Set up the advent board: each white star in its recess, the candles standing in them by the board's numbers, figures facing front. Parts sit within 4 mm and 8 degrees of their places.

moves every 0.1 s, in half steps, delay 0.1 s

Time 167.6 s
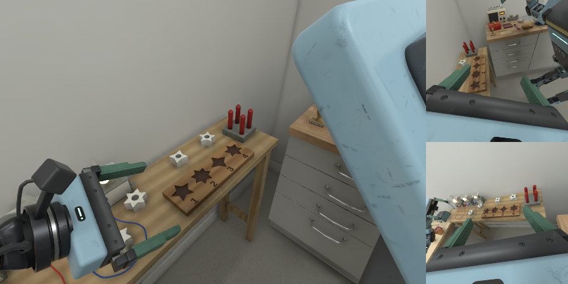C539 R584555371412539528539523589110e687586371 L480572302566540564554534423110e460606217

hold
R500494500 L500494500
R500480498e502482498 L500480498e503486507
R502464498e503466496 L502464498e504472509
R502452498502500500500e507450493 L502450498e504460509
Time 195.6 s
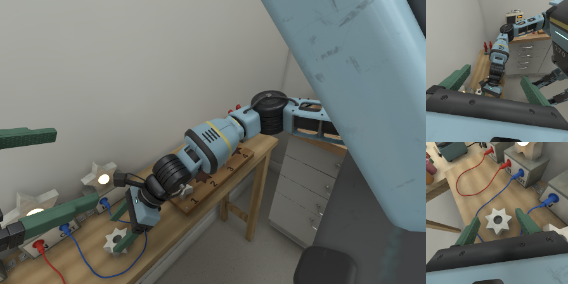C539 R438629318430564467458500591080e540580376 L456551299555540574566534433110e452587215

R495532497
R498522498
R500512500
hold
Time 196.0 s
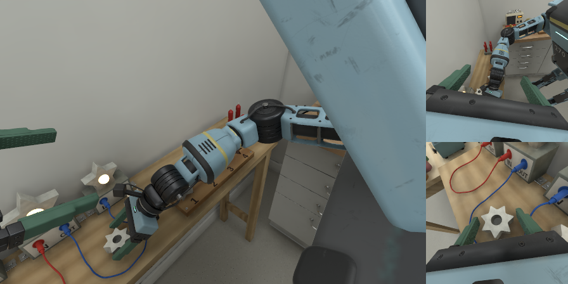C539 R436636317430564468459500591080e539584374 L455551299555540574566534433110e452587215

hold
hold
R500500500500500500460
R500500500500500500460
R500500500500500500460
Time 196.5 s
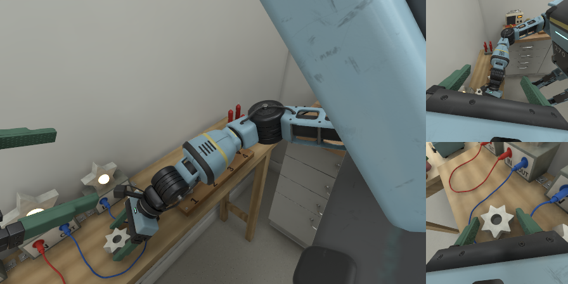C539 R436637317430564468459500591075e539584373 L455551299555540574566534433110e452587215

R500500500500500500490
R500492500500500500490
R500480500500500500490
R507466506500502500500e503474513
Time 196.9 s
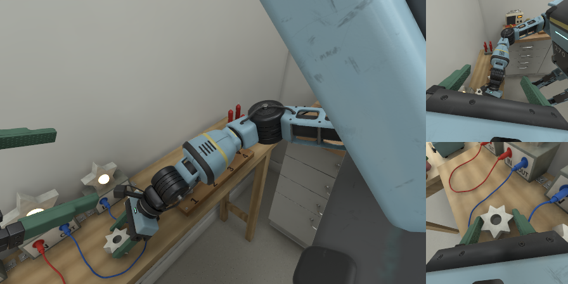C539 R436636317430564468459500591065e539584373 L455551299555540574566534433110e452587215

R522456513500504500500
R537444526500508500500
R551436539500512500500
R559438551500514500500
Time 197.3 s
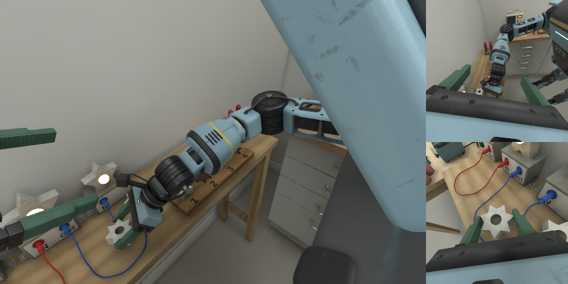C539 R439629319429564470461500592065e542579379 L455551299555540574566534433110e452586215

R564448558500516500500e555470560
R566458567500518500500e561474560
R567468573500520500500e566484557
R566480577498520500500e573492554
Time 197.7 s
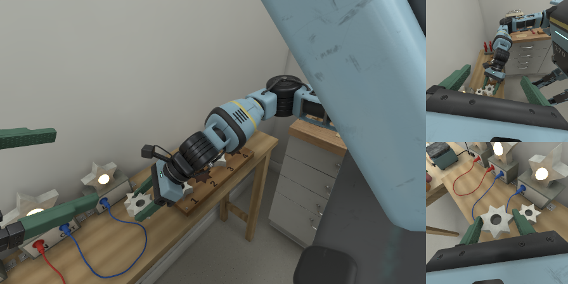C539 R454616332426564480473499596065e554573392 L455551299555540574566534433110e452587215

R565490581498520500500e576498548
R565496583500520500500e577502542
R565502583500518498500e580504539
R563506582500518500500e579502533
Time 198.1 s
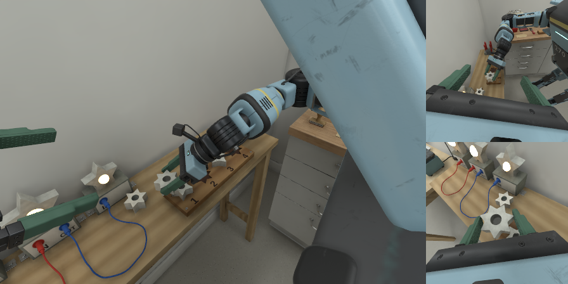C539 R466613347424564489486500599065e570572403 L455551299555540574566534433110e452586215

R563512582500518500500e584506530
R559526578500516500500e579512523
R555544571500514500500e572520515
R542556552500510500500e554526507
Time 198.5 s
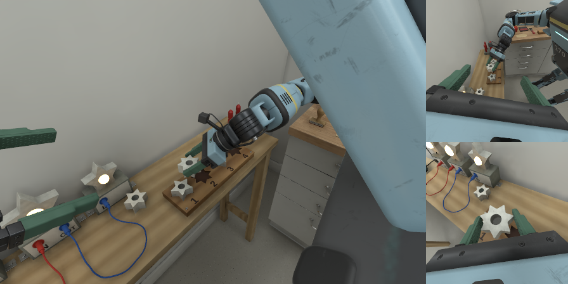C539 R481616367423564500500500600065e587574410 L455551299555540574566534433110e452587215

R523554529500506500500
R508542512
R502524502
R502510500
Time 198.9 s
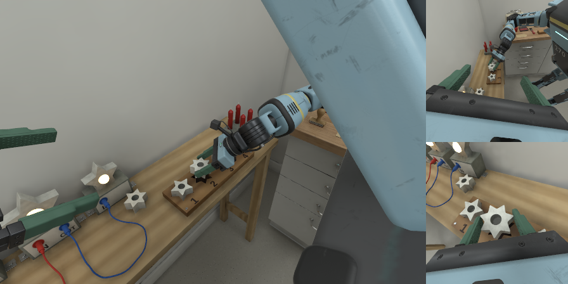C539 R487627375423564504506500600065e595579410 L455551299555540574566534433110e452587215

R500504498
hold
hold
hold
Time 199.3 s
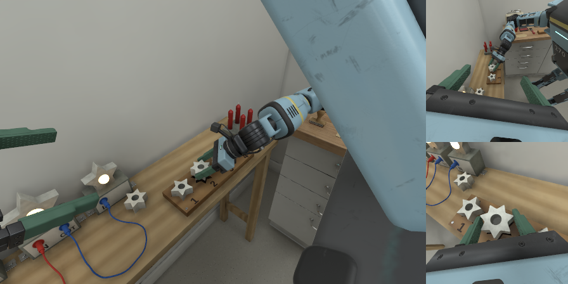C539 R487629375423564504506500600065e595580410 L455551299555540574566534433110e452586215

hold
R500506500500502500500
R502512500
R502516500
R500516500
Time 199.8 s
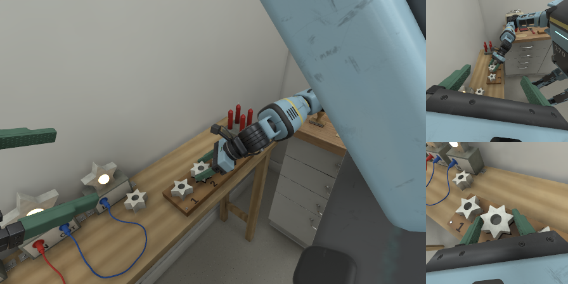C539 R487630374423564505507500600065e595581410 L455551299555540574566534433110e452586215

R500516498
R500514500
R500508500
hold
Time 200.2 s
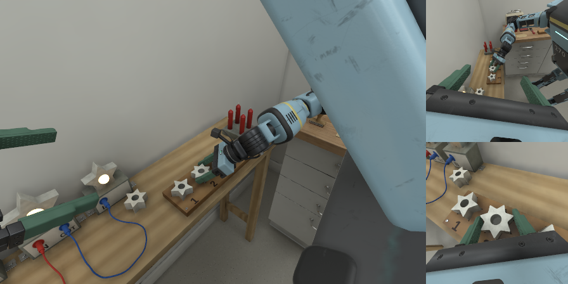C539 R487633375423564505507500600065e595583410 L455551299555540574566534433110e452586215

hold
R500502500500500500510
R500502500500500500509
R500502500
hold
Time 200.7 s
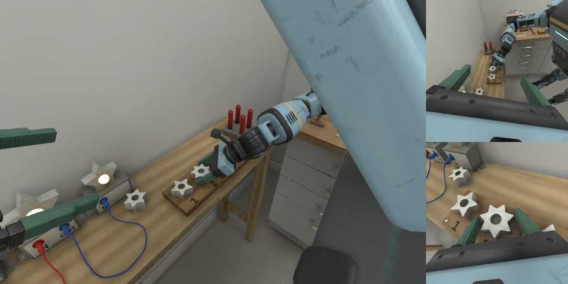C539 R487634374423564505507500600074e595584410 L455551299555540574566534433110e452587215

R500494500
R500482500e499482504
R500468500
R500458500
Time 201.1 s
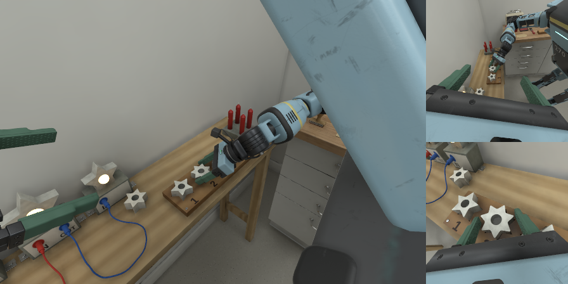C539 R487632374423564505507500600074e595582410 L455551299555540574566534433110e452587215

R483458492500504498500
R454468476500510498500
R428480461500514498500e403500476
R421488457499518496500e394498468
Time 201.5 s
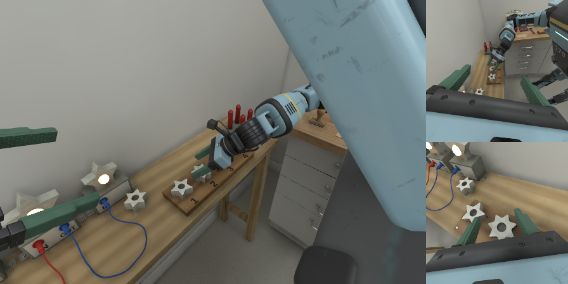C539 R483624372424564508510500600074e589579409 L456551299555540574566534433110e452587215

R423490458499522496500e392500457
R423494458501522496500e396504450
R423498458501522496500e402504443
R423498458499522496500e405502435
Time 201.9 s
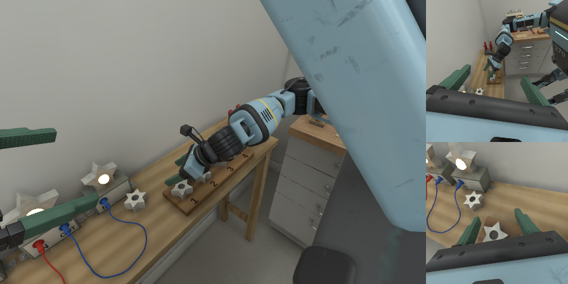C539 R466622363428567518524500597074e566579401 L456551299555540574566534433110e452587215

R423500456499520496500e413502429
R423504456498518498500e420504424
R432508461500514498500
R449518471500508500500
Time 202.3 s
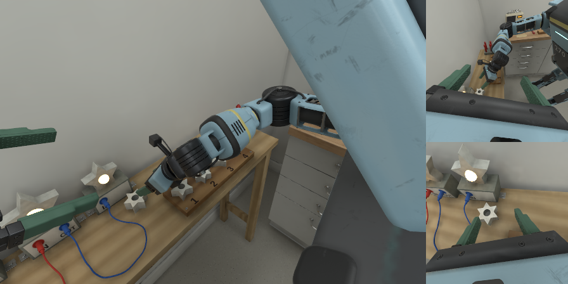C539 R452622355433569527537500593074e547580385 L455551299555540574566534433110e452586215

R469518483
R489516494500500500500
R498510500
R500506500
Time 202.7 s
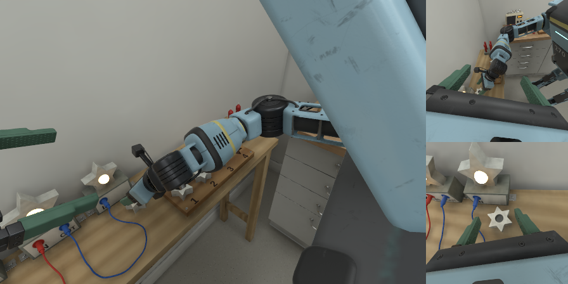C539 R442625349435569530542500591074e541582377 L455551299555540574566534433110e452586215

hold
hold
hold
hold
R493516505
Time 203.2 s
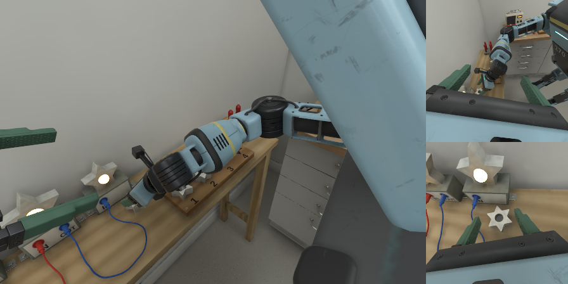C539 R442626349435570530542500591074e541582377 L455551299555540574566534433110e452586215

R484532509
R484540507
R489536506500502502500
R495532503
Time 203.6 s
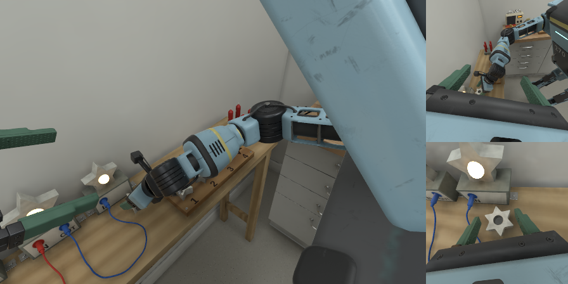C539 R439633351435570530542500591074e540585375 L455551299555540574566534433110e452587215

R498524502
hold
hold
R500500500
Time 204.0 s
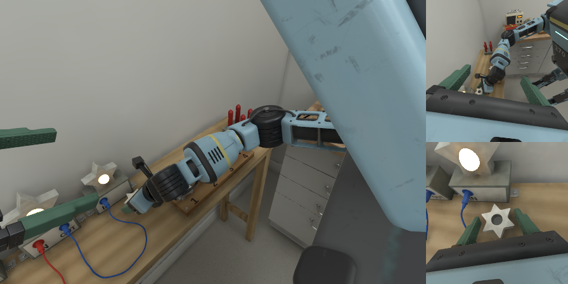C539 R439637351435569531543500590074e540588374 L455551299555540574566534433110e452586215

hold
R500500500500500500460
R500500500500500500460
R500500500500500500460
R500500500500500500490
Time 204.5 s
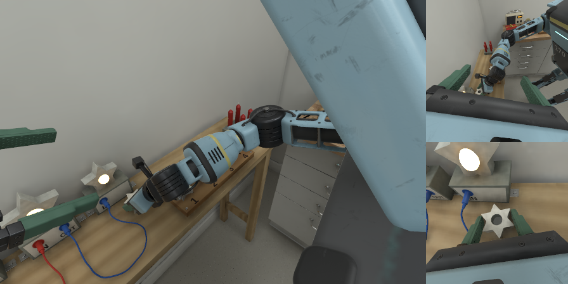C539 R439637351435569531543500590060e540588374 L455551299555540574566534433110e452586215

R500498500500500500490
R500488500500500500490
R502474498
R515458495500496500500
R533448490500492500500e515466534
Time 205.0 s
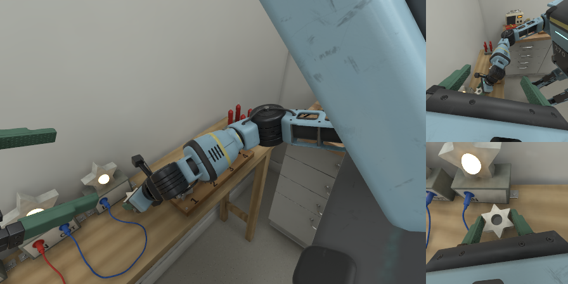C539 R439634351435569531543500590060e540587374 L455551299555540574566534433110e452587215

R552436496500488500500
R566432506500484498500
R578438520498482498500
R583450535498480500500
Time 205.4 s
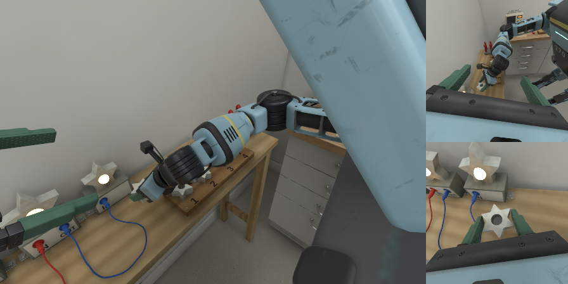C539 R449622350432569525535500594060e546579385 L455551299555540574566534433110e452587215

R584466550500478500500
R582480560500478500500e605482573
R580492566500476500500e611482564
R578498569500476500500e617486555
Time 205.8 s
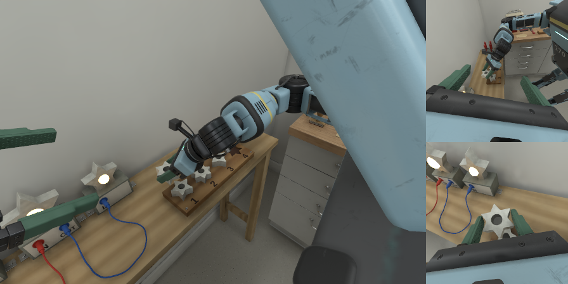C539 R465614358430569516522500598060e565575401 L455551299555540574566534433110e452587215

R577500571500476500500e620490543
R577498571500476500500e622486533
R575498571500476500500
R575500571500476500500
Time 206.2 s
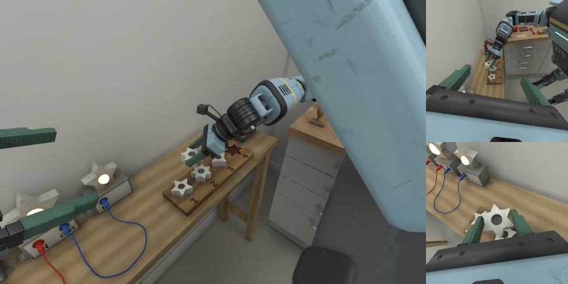C539 R483613375428569502502500600060e591572410 L455551299555540574566534433110e452587215

R575502571500476500500
R577502571500478500500
R575508571500480500500
R574518568500480500500
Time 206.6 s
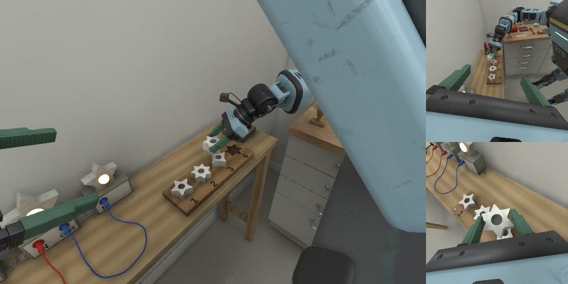C539 R498613388428569490486500599060e615570412 L455551299555540574566534433110e452587215

R569536563500482498500
R560550555500484500500
R540556535500488500500
R519550516e507506497
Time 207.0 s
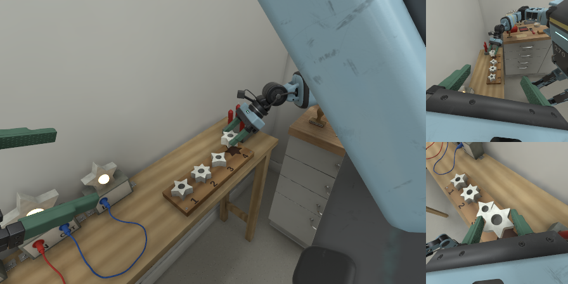C539 R515621404431569480472500596060e629572409 L455551299555540574566534433110e452587215

R505534503
R500516500
R500508500
R500502500
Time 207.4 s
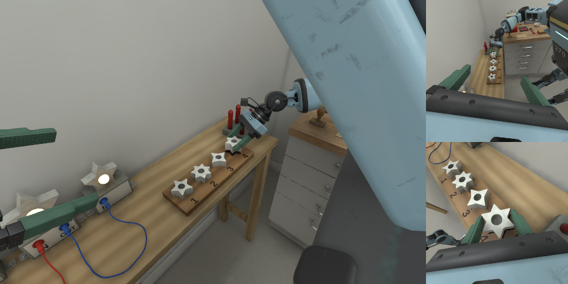C539 R517628406431569478470500595060e630573409 L455551299555540574566534433110e453586215

hold
hold
R500500500
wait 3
R500504500500498502500
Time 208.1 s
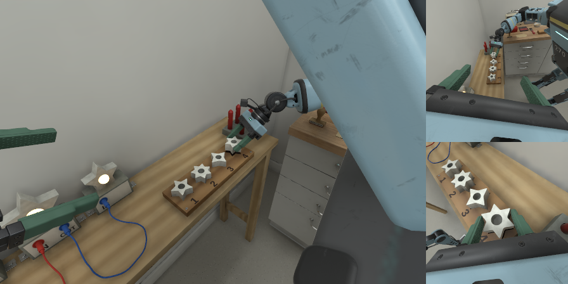C539 R517629406431569478470500595060e630574409 L455551299555540574566534433110e453586215

R502510500
R502512502
R500512500
R500514500
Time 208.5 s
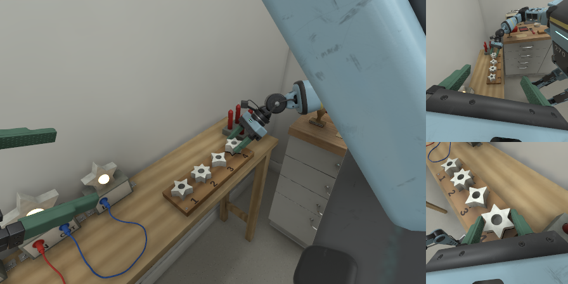C539 R517631406431568477469500595060e630574409 L455551299555540574566534433110e453586215

R500516500
hold
hold
hold
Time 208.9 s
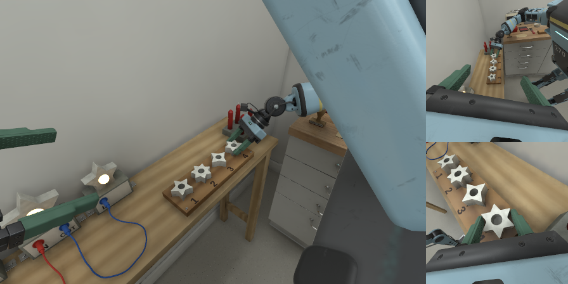C539 R517633406431568477469500595060e629575409 L455551299555540574566534433110e453586215

R500502500500500500510
R500500500500500500509
hold
R500500500
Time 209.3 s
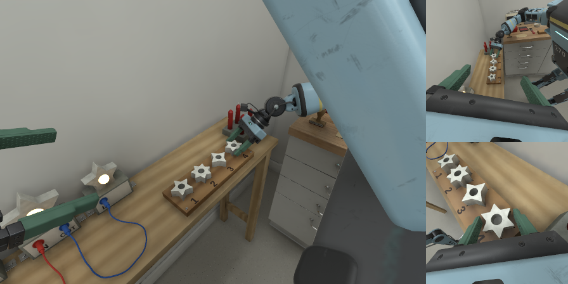C539 R517633406431569477469500595069e629575409 L455551299555540574566534433110e453586215

R500494500 L496500497496500497500
R500484500 L494500491492500490500
R500470500 L489500485487500485500
R500458500 L484502480483500482500
R501442504500496500500 L482500478482500480500
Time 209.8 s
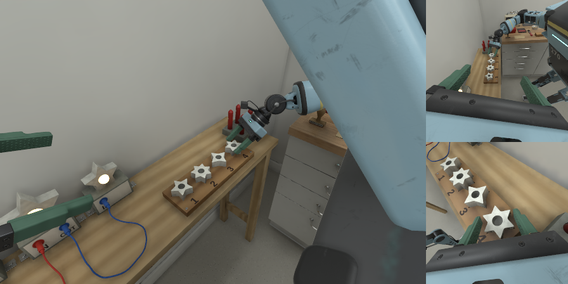C539 R517630406431568477469500595069e630574409 L454551298557540571568526431110e452585215

R506426511500492502500 L482500478482500478500
R513420527500490502500 L484500480484500480500
R522426543500486502500 L487500483485502485500
R529438557498484502500 L490500488490500490500
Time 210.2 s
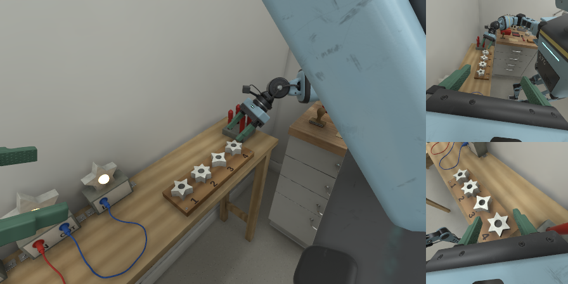C539 R519615409431568474464500593069e632571408 L450551293563540566570507429110e452583215

R535452568498484502500 L497500495495500495500
R538464575500482502500
R539474578500482502500e485492505
R541482580498482502500e474494507 L500500502
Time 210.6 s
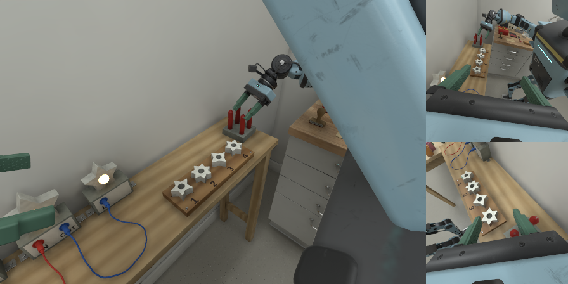C539 R525605420434567466455500589069e632570408 L449551291566540564570500428110e451582215

R541484580498484502500e465496509
R541490580498486502500
R541494580500486502500
R536498571500490500500
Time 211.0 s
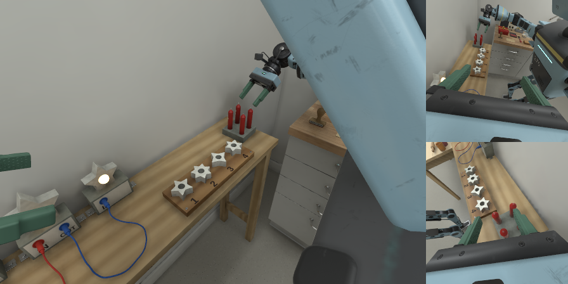C539 R535600440438565456442500582069e625569410 L449551292566540564570500428110e451582215

R527508555500494498500
R517514536
R507514518
R501510504
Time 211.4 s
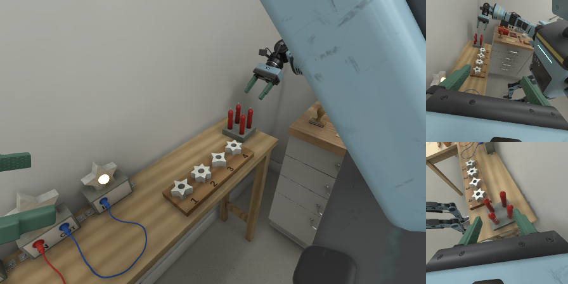C539 R541601451440564452438500578069e614569412 L449551292566540564570500428110e451582215

R500506500
R500504500
hold
R500502500
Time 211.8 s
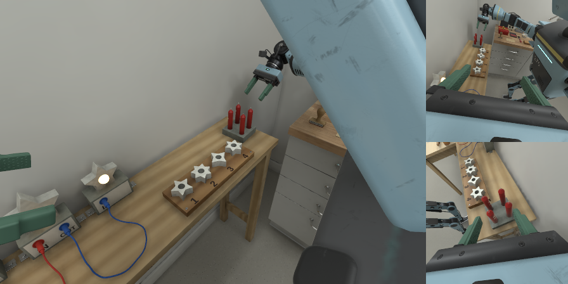C539 R541603452440564452438500578069e613570412 L449551292566540564570500428110e451582215

hold
hold
R494500489505500497469
R490498478508498489500
R489498473514498482500
